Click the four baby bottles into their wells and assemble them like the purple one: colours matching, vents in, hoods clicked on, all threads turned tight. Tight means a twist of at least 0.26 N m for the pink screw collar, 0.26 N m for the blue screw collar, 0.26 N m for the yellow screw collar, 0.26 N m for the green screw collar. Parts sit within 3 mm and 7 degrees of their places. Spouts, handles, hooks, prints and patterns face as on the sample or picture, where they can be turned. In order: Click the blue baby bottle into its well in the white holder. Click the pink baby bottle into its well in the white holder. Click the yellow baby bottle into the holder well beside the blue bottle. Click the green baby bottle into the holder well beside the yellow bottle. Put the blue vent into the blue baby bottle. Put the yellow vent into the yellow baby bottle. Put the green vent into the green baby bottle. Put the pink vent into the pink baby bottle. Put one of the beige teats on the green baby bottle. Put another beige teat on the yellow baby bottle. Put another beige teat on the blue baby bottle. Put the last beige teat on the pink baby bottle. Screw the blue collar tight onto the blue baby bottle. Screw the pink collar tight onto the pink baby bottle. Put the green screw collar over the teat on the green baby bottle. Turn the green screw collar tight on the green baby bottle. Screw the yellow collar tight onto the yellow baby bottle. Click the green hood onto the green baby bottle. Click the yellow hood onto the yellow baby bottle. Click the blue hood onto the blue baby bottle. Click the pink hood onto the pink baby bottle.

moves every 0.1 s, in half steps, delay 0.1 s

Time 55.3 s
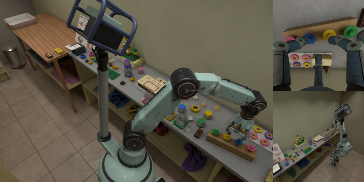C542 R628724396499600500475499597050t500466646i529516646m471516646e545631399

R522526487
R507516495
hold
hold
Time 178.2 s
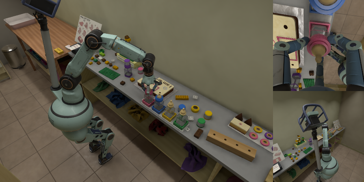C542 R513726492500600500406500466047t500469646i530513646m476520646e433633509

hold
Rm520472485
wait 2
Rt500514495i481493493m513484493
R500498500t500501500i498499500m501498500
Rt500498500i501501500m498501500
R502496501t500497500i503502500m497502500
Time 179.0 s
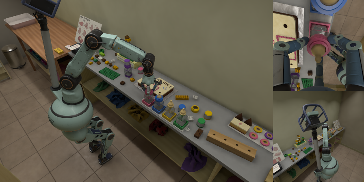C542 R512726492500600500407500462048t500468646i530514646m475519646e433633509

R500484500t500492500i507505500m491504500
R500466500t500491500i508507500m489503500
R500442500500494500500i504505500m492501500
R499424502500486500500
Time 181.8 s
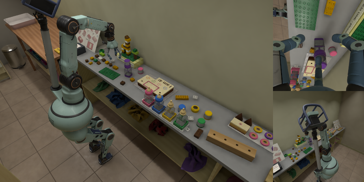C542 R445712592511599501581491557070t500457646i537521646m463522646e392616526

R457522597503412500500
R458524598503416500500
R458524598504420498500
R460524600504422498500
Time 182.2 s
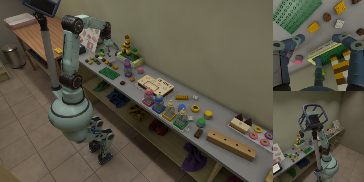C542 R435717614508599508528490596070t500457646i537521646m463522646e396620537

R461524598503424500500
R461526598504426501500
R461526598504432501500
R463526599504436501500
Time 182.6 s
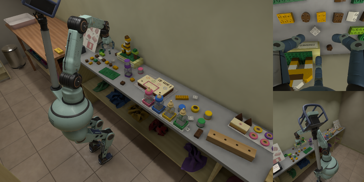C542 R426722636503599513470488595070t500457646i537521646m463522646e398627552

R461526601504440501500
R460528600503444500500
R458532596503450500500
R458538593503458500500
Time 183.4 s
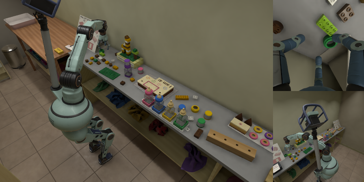C542 R407737677493599513418487555070t500457646i537521646m463522646e396657585

R479526534
R485520524
R492512512
hold
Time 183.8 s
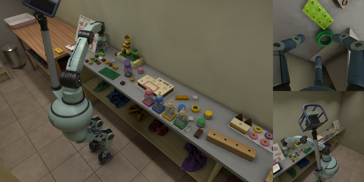C542 R402744685493599513418487555070t500457646i537521646m463522646e393668592

R500498500
hold
hold
R494504500
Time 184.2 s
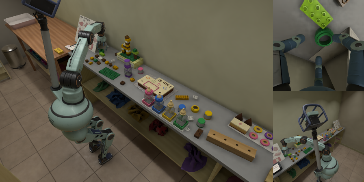C542 R401744686493599514418486555070t500457646i537521646m463522646e393669592

R487506500500498500500
R480512499
R477518499
R483522501
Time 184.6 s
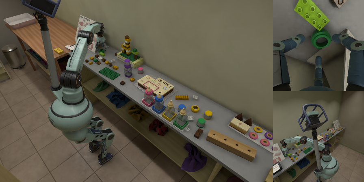C542 R398746686493599514417486555070t500457646i537521646m463522646e392668592

R492522501502498501500
R498520499
R501516498
hold
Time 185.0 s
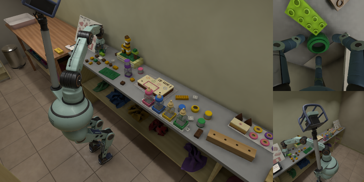C542 R397750686492599514417486554070t500457646i537521646m463522646e391669593

hold
hold
Rt500505500i496498500m504497500
hold
Rt500505500i496498500m504497500
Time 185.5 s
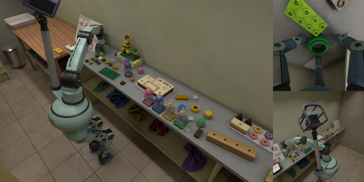C542 R397751686492599514417486554065t500460646i536520646m465520646e391669593

Rt500505500i496498500m504498500
Rt500505500i496498500m504498500
Rt500505500i496498500m504498500
Rt500505500i496498500m504498500
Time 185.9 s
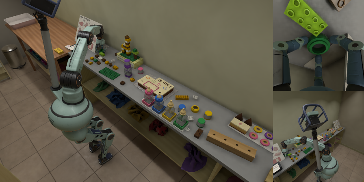C542 R397751686492599514417486554054t500466646i531518646m470518646e391669593

Rt500505500i496498500m504498500
Rt500502499i497498499m503498499
Rt500506498i491495497m509495497
Rt500510497i486492495m514492495
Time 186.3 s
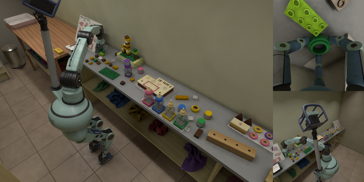C542 R397751686492599514417486554051t500468647i530517647m471517647e391669593

Rt500511496i486492495m514492495
hold
hold
R502488501
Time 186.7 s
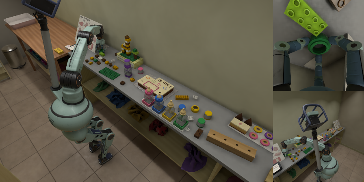C542 R397751686492599514417486554049t500469646i529517646m472517646e391669593

R502472501
R503458500m509494497
R507450495
R515444479
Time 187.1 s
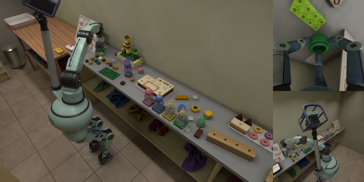C542 R397744686492599514417485554046t500470646i528517646m474515646e391668592

R524442460t500509497i489491496
R529442441
R531446427
R528444421
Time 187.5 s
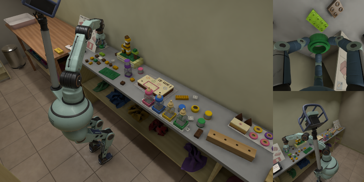C542 R402732676492599515417485554045t500470646i528517646m474515646e394655584

R523442420
R523440420
R521440420i489490496
R521438420
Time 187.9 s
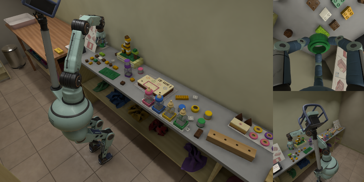C542 R408719658492599515417485554045t500470646i528517646m475515646e396637568

R520440425
R517446431
R515454439
R511466457
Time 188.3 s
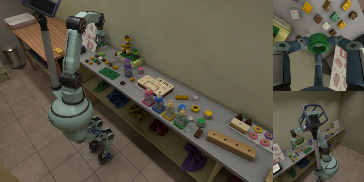C542 R412706642492599515417485554045t500469646i528516646m475515646e395626552

R506478471
R503490487
hold
Ri490490496
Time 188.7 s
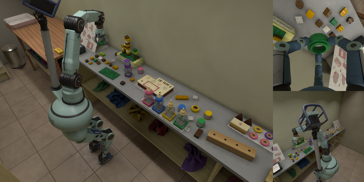C542 R413702636492599514417485554045t500469646i528516646m475515646e394623545

hold
hold
B500498500
B500495500
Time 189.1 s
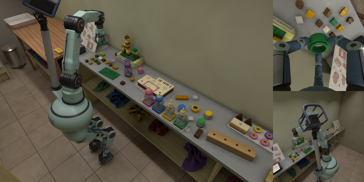C542 R413702636492599514417486554045t500469646i529515646m475515646e394623545

B500492500
B501489500
B501485500
B501482500
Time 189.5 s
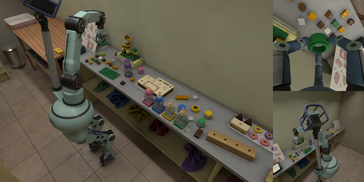C542 R416702633492599514417486554045t500469646i529515646m475515646e397623543

B501479500
Rt500510497i489490496m507494497 B501477500
B501474500
B502472500
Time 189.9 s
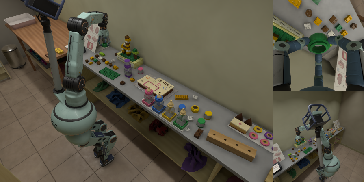C542 R422702626492599514417486554045t500469646i528515646m475514646e403623537

B502469499
B502467499
B502466500
B502465500
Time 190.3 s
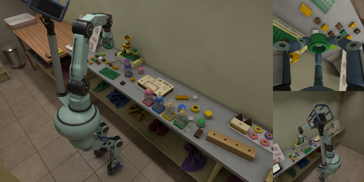C542 R432702616492599514417486554045t500469646i528515646m475514646e412623527

B502464500
B502462500
Rt501511496m506495497 B502461500
B502461500
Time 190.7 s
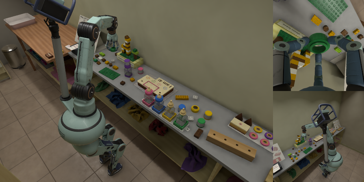C542 R443702605492599514417486554045t500469646i528515646m475514646e423623515

B502461500
B502461499
B502463499
B502463500
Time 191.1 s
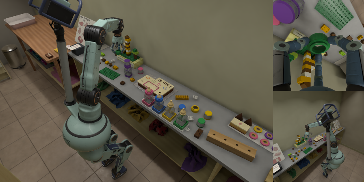C542 R455702592492599514417486554045t500469646i528515646m475514645e435623503

B502465500
B502465500
Rm505495498 B501467500
B501469500
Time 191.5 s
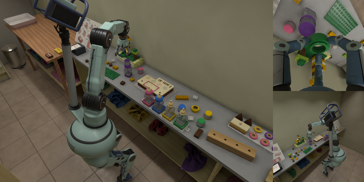C542 R466702581492599514417486554045t500469646i528515646m475514645e446623491

B502472500
B502474500
B501477500
B501479500
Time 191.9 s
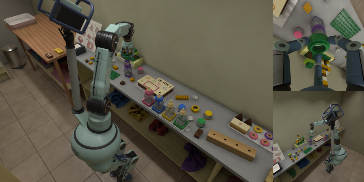C542 R475702572492599514417486554046t500469646i529515646m474514646e455623482

B501482500
Ri488489495 B501485499
B500488499
B500492500
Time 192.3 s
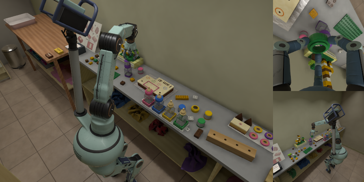C542 R480702567492599514417486554046t500469646i528515646m474514646e461623476

B500495501
hold
hold
hold
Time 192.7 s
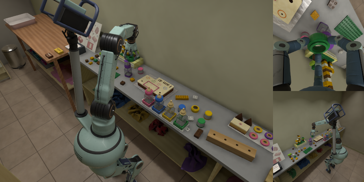C542 R481702565492599514417486554046t500469646i528515646m474514646e462623474

R509496487500498500500
R522492468
R535494446500496500500
R545498428500494500500
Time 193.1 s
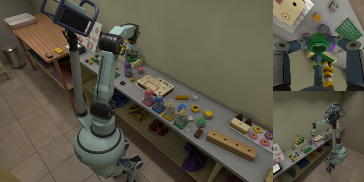C542 R484701561492599514417485553046t500469646i528515646m474514646e462622472

R556500416500494500500
R560500412500494500500
R561500407498494499500
R561500407498494499500
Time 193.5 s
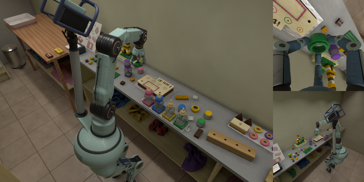C542 R496701542491599515414485549046t500469646i528515646m474514646e461618460

R562502406497494500500
R562502406497492500500
R561502407498492499500
R561500407498494499500
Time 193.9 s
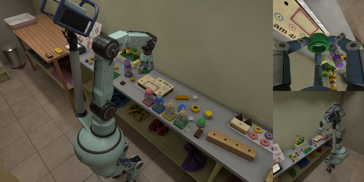C542 R509702521490599514412485545046t500469646i528515646m474514646e459615452

R562502406498492499500
R564502407498492499500
R562502409498492499500t501511497m505496499
R562502409497492500500
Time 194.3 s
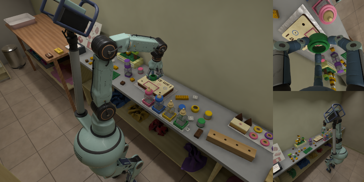C542 R523702501490598514409485540046t500469646i528515646m474514646e458615450

R564500407497494500500
R564502407498494499500t501512496i489489495m505496498
R564502407498494499500
R564502407498494499500
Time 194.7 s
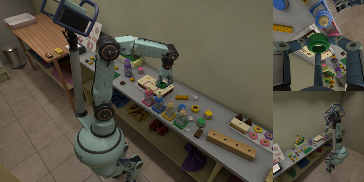C542 R536702480489598513408485535046t500469646i528515646m474514646e462616450

R562502409498494499500
R564502407497494500500
R564502407497494500500
R561504410
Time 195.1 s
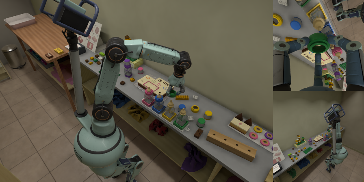C542 R550702459488598512406484531046t500469646i528515646m474514646e472618449

R556508416498502499500
R548516428498506499500
R533524452497506500500
R518526476497506500500
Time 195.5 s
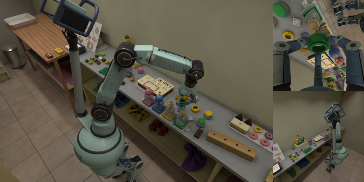C542 R561705442488598512407484533046t500469646i528515646m474514646e483622445

R508516491
hold
hold
hold
R501506498506508500500
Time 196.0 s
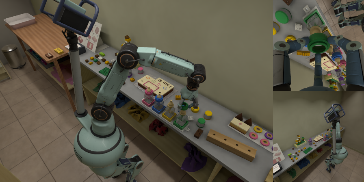C542 R562708440488599512407485535046t500469646i528515646m474514646e486624444

R501514496513518498500
R501522496515524497500
R500528497518526497500
R501532498515522497500
